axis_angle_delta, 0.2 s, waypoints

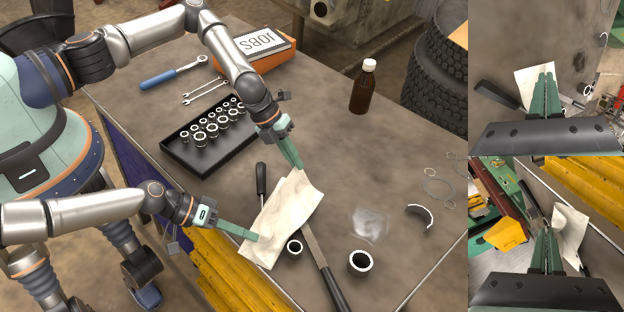R 516 295 925, 65 58 -49, -63 6 -77, 2. L 441 515 925, 53 19 -83, 78 26 56, 2. Camera 843 4 1651, -53 42 -73, 65 76 -4

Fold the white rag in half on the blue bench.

right position: -1.1 -0.4 -2.7; rotation: -0.76 0.65 0.09 3.4; gripper: 0.0
left position: -1.2 -0.2 -2.8; rotation: 0.34 -0.94 -0.07 7.1; gripper: 0.3
